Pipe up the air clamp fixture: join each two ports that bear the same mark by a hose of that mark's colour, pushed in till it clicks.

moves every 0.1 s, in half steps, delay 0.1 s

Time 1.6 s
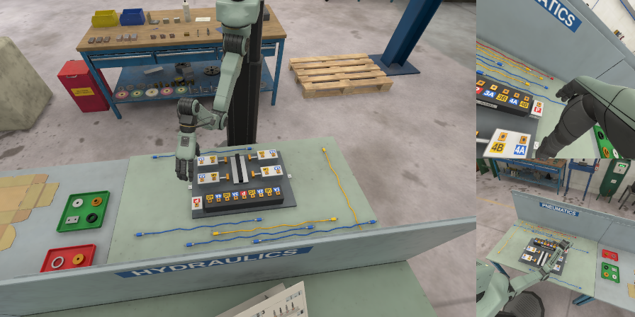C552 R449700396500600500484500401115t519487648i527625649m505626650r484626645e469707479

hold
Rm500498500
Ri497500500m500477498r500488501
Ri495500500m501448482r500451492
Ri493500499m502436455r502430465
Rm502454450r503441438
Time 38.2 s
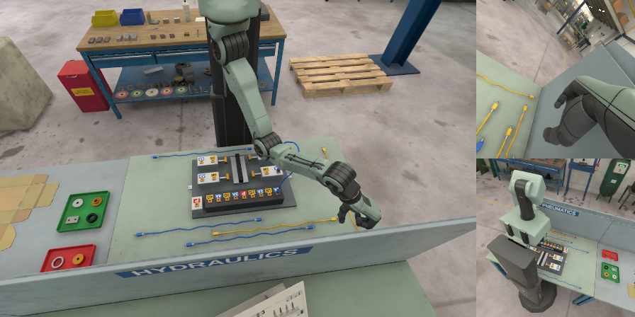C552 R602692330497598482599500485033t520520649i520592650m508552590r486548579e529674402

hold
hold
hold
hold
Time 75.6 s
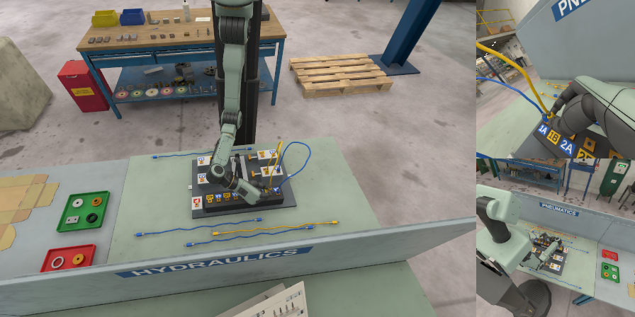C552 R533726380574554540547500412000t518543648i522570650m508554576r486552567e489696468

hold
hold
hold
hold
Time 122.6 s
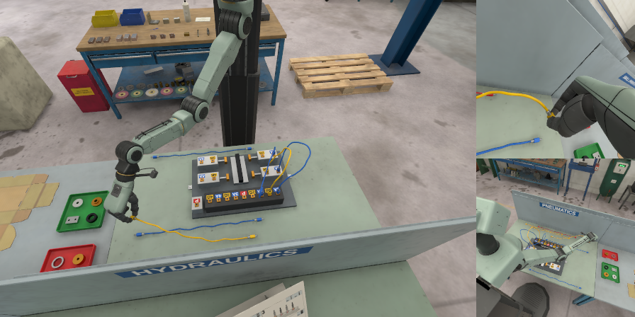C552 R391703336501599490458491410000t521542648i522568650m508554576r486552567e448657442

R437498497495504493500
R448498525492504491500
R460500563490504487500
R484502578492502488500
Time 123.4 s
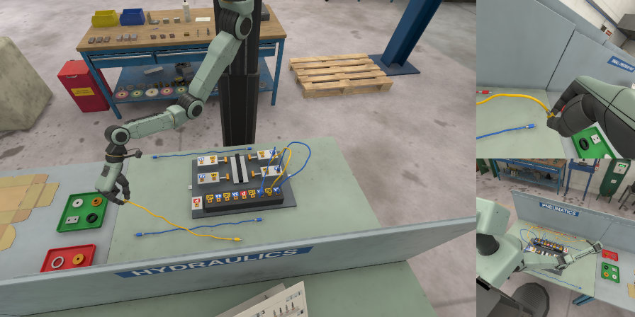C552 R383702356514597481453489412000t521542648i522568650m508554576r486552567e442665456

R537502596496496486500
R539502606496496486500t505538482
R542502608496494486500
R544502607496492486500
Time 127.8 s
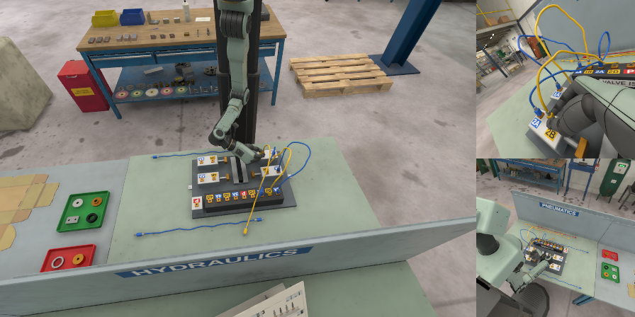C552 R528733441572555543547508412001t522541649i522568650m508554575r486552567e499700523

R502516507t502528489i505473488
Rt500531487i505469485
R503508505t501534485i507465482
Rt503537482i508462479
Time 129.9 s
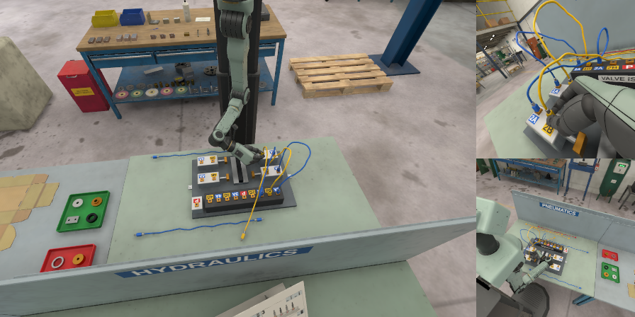C552 R528737442572555542546507412000t524545647i523571651m508554575r486552567e500700524

R504510508
R500500500
R500498500
R500498500502500501500
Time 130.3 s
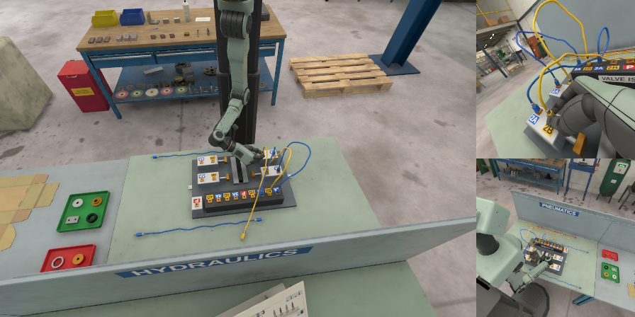C552 R528736442572555543547508412000t523545648i522571651m508554575r486552567e499700524

R499498502
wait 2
R499500502t501519493i503478492
R497502500t501500500i500499500
R496498499t500499500i500501500
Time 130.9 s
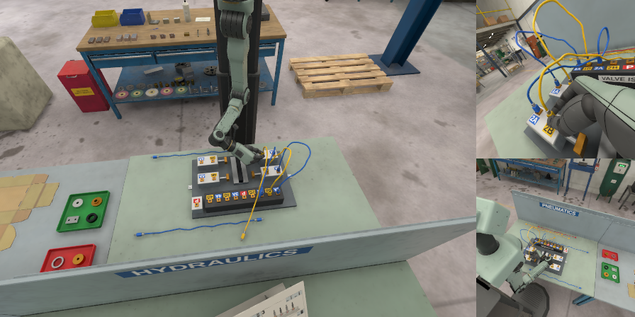C552 R528736442572555543547508412000t522544648i521571651m508554575r486552567e499700524

R493494496
R486488491t500500499i500500499
R481480489t500499499
R477470486499500502500t500495500i500504500m500500501r500500501
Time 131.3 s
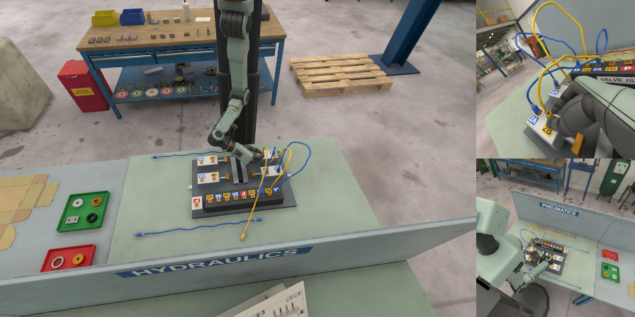C552 R526734441572555543547508412002t522543648i522573651m508555575r486552567e499700522

R476456485498500506500t499491501i499507500m500500502r500498506
R477434478493502515500t498489501i499509499m500498508r500497508
R479414466486502523500t498488501i498509499m500498510r500497508
R487406450482502531500t499488501i499510500m500499505r500499506
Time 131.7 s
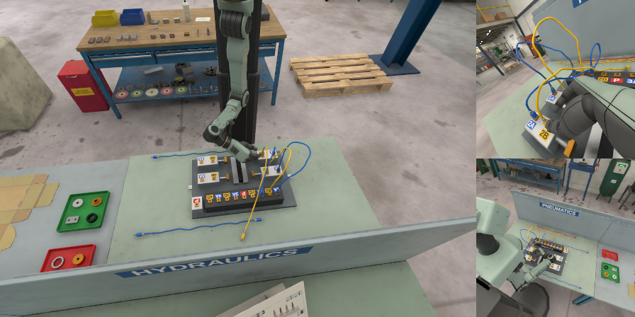C552 R520722436567563539545508411015t521533648i521581650m508553580r486549574e497700517

R493414434478504539500t499489500i499510500m500500503r500500504
R493444411477502540500i500506500m499500503r500500503
R493476393477500540500m499500505
R492492384478498539500
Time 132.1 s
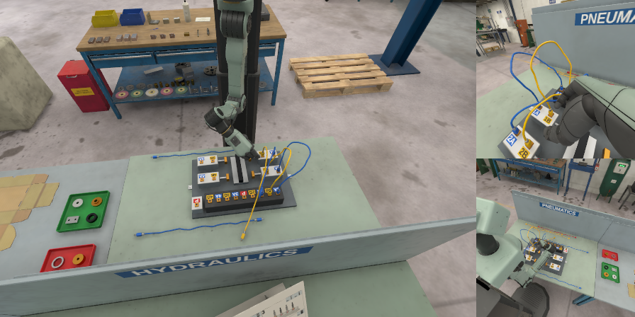C552 R517708419545585526541506409032t519521648i520591650m508552586r486548579e492700501

R492498384476494538500
R491500386476492538500
R490500387476490538500
R490500385475486536500
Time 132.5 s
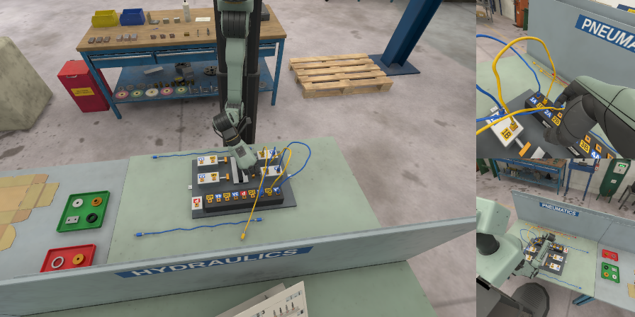C552 R515708396521597514544504410032t519521648i520592650m507552589r486548580e492697486

R490502385475482534500
R488504386473480532500
R489506389473478532500
R489512392470474533500
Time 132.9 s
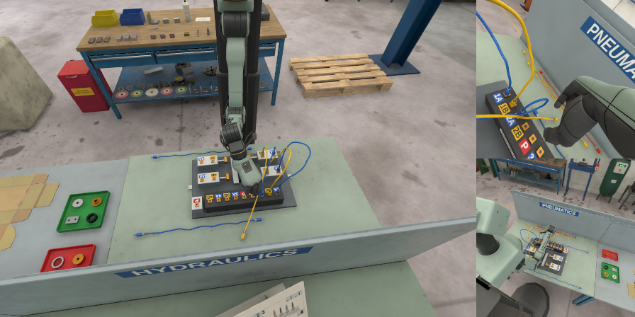C552 R511707369495600497554500416033t519521648i520592650m507552589r486548580e494691469

R490526400469470531500
R492562425466470529500
R494594451465470526500
R494606469471474520500
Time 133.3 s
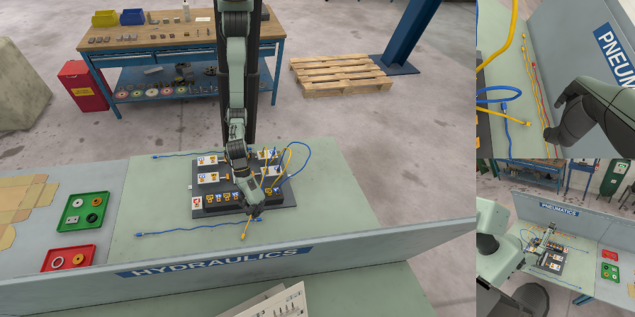C552 R508716345473591469573498432033t519521648i520592650m507552589r486548580e496688464

R494600479477480515500
R495580488484486510500
R497558495
R498532499496498502500
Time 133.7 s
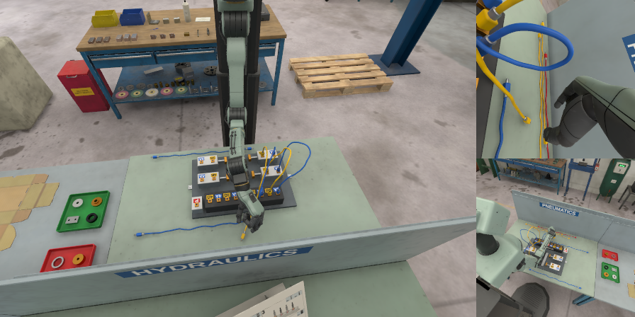C552 R508732340470583453581497442033t519521648i520592650m507552589r486548580e496690467

R499512502
hold
R499502502
hold
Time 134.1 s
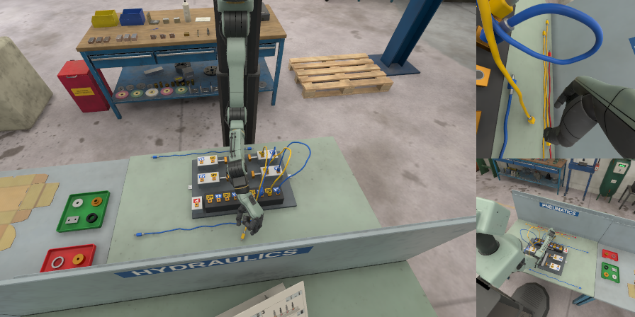C552 R507736340469582451582496443033t519521648i520592650m507552589r486548580e496690467

hold
R497514500503492497500t500502500i500498500
R493530499507484495500t500506500i500495500
R487542494509478495500t500509500i500492500
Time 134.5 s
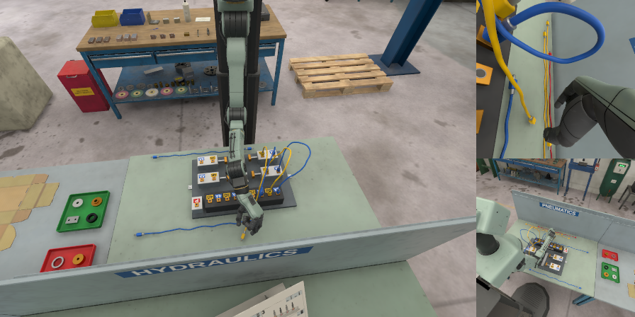C552 R507739340473583451584496446031t520521648i520591650m507552589r486548580e494689466

R487550494509476495500t500511500i500490500
R488542495509480495500t500510500i501489500
R491530498508486496500t500509500i501488500
R497526500504492498500t500509500i501488500
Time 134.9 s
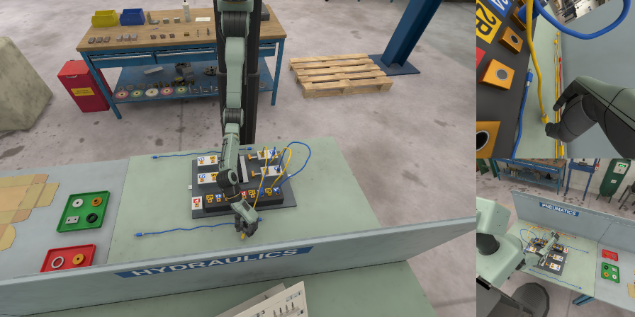C552 R505748339482586453591496459015t520532648i520581650m508552589r486548580e491686459

R500528503t500508500i500495500
R500520500t500502500i501496500
R498510499t500499500i500498500
R500506500t501514495i503481494m500500499r500500498
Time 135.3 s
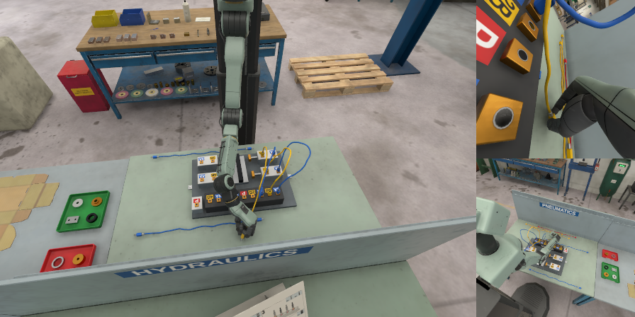C552 R505753338485587454592496462003t520540649i522571651m507553589r486548580e490684456

Rt504531487i506468485m501500496r500500496
Rt505535484i507465482
Rt504531487i506469485m500500496r500500496
Rt504526490i505473488m500500496r500500497
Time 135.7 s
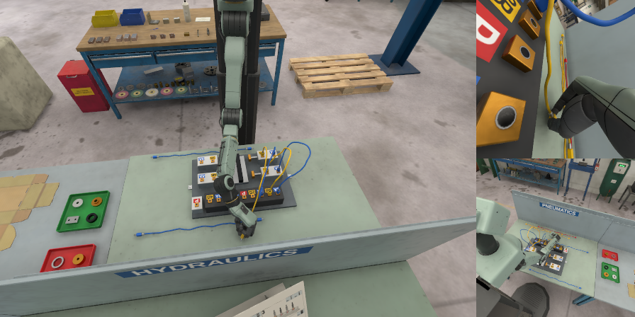C552 R505753338485587454592496462000t519542648i522568650m508553585r486548576e490684456

Rt504527489i505472487m500500496r500500497
Rt504526490i505474488m500500496r500501497
Rt504522492i504477490m500500496r500501497
R500498500t504525491i504474489r500501497
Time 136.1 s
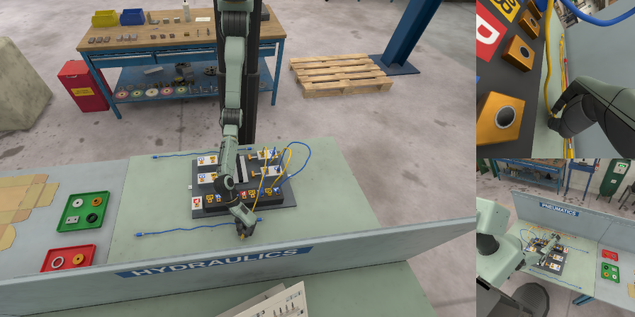C552 R505753339485587454592496462000t519542648i522568650m508553580r486549572e490684456

R499482502503502500500t505531487i504468484m500500497r500501497
R499464504508504496500t507536483i499464480m500501497
R497432503518508491500t510535484r500501498
R495416509530512486500t512532486i505467483r500502499
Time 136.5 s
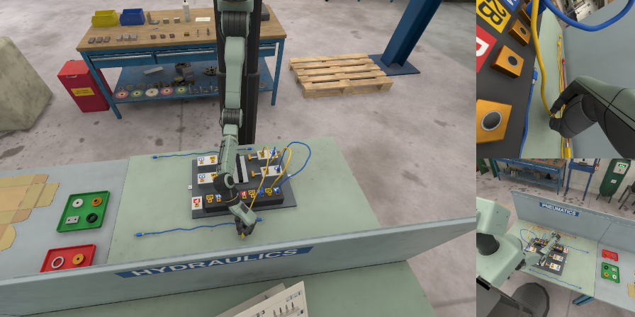C552 R505747339486590458591496460000t515543647i524568650m508553576r486550568e490684456

R493412515538516482500t513536483i506464480
R493418518544520479500
R496422517543520476500
R497424516543520473500i507465481
